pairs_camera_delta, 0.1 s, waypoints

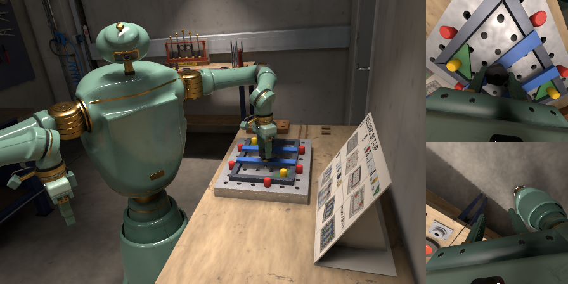R -385 194 872, 11 90 41, -59 -28 76, 50. L 192 38 1224, 10 90 42, -33 -37 87, 46. Base. Camera 674, -10 -90 -42

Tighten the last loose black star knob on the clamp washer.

R: position x=+1 y=+0 z=+0 rotation rx=+0.3 ry=+0.0 rz=+0.3 | L: position x=+2 y=+0 z=+0 rotation rx=+5.9 ry=+46.7 rz=+21.9 grip=-8 | base forward=+0 left=+0 turn_left=+0.0
